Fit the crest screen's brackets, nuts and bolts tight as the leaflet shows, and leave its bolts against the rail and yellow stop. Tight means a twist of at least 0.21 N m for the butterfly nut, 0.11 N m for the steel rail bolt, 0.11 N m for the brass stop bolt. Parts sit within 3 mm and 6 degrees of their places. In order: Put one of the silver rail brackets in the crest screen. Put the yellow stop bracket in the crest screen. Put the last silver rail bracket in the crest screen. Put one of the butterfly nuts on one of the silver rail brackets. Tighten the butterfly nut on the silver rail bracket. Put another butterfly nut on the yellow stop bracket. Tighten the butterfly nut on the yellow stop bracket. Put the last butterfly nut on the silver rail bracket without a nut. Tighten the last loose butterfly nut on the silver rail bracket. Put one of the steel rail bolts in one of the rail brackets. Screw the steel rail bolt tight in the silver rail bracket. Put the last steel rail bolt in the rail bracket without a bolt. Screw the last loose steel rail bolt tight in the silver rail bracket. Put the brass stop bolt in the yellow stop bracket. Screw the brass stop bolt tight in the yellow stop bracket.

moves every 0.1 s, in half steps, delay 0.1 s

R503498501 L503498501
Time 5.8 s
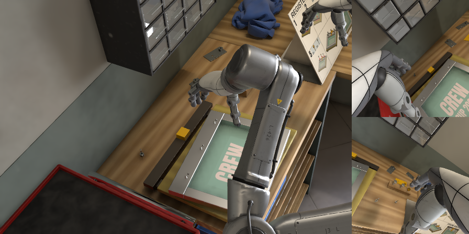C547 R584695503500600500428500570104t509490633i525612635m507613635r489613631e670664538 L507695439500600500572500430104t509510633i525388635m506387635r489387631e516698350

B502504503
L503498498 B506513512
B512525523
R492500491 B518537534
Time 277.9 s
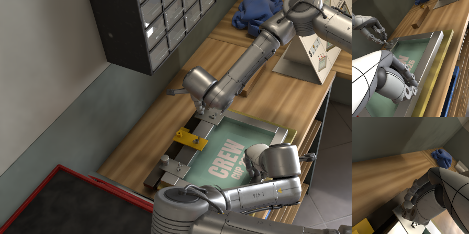C547 R493755500499600500531501595017t516533635i525566635m507566634r489546560e564677500 L535761434500600501536501407000t518455633i524443634m506441634r489439631e484678353

Rt501517495
R500498500500508497500t501516495
Rt500516495
Rt500514496 Lt499503501i500497501
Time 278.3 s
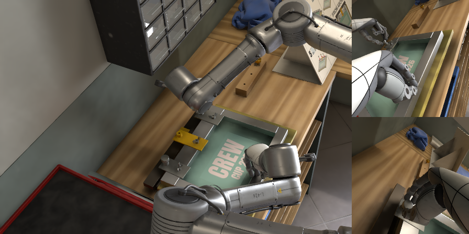C547 R493755500500600500554500584017t516534634i526567635m507567634r489546560e561678497 L535761434500600501536501407000t518455633i524443634m506441634r489439631e484678353

R499498501500496500500t500506498i499498499m500498499
R499498501500490500500t500499500i500501500m500501500
R500498503499462499500
R501500501499428499500m500501500 Lt499504501
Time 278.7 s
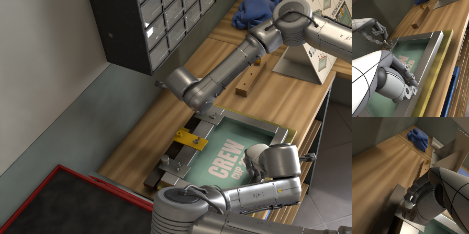C547 R493755500499600501548499588020t516532634i526568635m507568634r489546560e563677499 L535761434500600501536501407000t518455633i524443634m506441634r489439631e484678353

R503502500499408499500t500500499i500501500e555480544
R504500498499402499500t500499500i500503500m500502500
R504500498499402499500t500499500m500502500 Lt499502501i501498501
R503500500499402501500t500499500e573486547 Lt499501500m500499501
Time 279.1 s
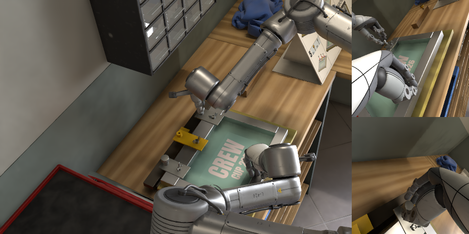C547 R492755500500600501483499599023t515530634i526569635m507569634r489546560e576673509 L535761434500600501536501407000t518456633i524443634m506441634r489439631e484678353

R503502500499402501500 Li500499501
R503500500497402500500
R503502500499402499500e568494529
R501500501499402501500r500499504 Lt500498500
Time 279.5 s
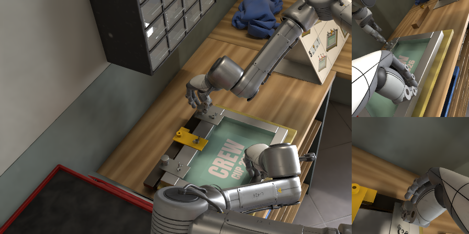C547 R493755500501600501422500562025t515529634i526571635m507570634r489546560e591670516 L535761434500600501536501407000t518456633i524444634m506442634r489439631e484678353

R501498499497402500500i500501500m500501500r500498506e536474511 Li500499500m501499500
R503498500497404500500m500501501r500497507
R500498500497420500500m500501501r500499506e476434479 Lt500499500
R497498503497444503500m500501501r500500505 Li500499501m500499501
